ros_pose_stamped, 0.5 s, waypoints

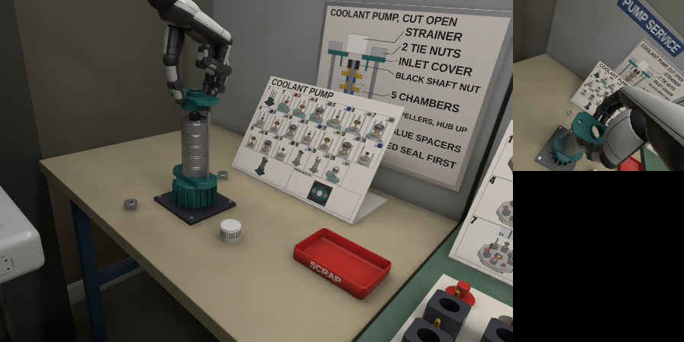R 532 -81 277, 0 -1 -100, 100 -2 0, 54, tips 22 28 176, 34 103 178, 9 104 178, -14 61 79, -31 59 72. Base. Camera 46 -711 457, 68 61 -41, 69 -72 7
pose: {position: {x: 0.5316, y: -0.0813, z: 0.2767}, orientation: {x: 0.714, y: 0.701, z: -0.003, w: 0.002}}
gripper: {position: 0.0539}
thumb: {thumb_x: 0.0218, thumb_y: 0.0283, thumb_z: 0.1763}
index: {index_x: 0.0337, index_y: 0.1034, index_z: 0.1779}
middle: {middle_x: 0.0091, middle_y: 0.1035, middle_z: 0.1778}
ring: {ring_x: -0.0143, ring_y: 0.0608, ring_z: 0.0795}
little: {little_x: -0.0309, little_y: 0.0591, little_z: 0.0723}
base: {forward: 0.0000, left: 0.0000, turn_left: 0.000}

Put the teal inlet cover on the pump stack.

pose: {position: {x: 0.5320, y: -0.0817, z: 0.2679}, orientation: {x: 0.713, y: 0.701, z: -0.006, w: 0.004}}
gripper: {position: 0.0396}
thumb: {thumb_x: 0.0237, thumb_y: 0.0581, thumb_z: 0.1693}
index: {index_x: 0.0325, index_y: 0.0880, index_z: 0.1749}
middle: {middle_x: 0.0079, middle_y: 0.0891, middle_z: 0.1737}
ring: {ring_x: -0.0148, ring_y: 0.0607, ring_z: 0.0796}
little: {little_x: -0.0303, little_y: 0.0590, little_z: 0.0724}
base: {forward: 0.0000, left: -0.0002, turn_left: 0.000}
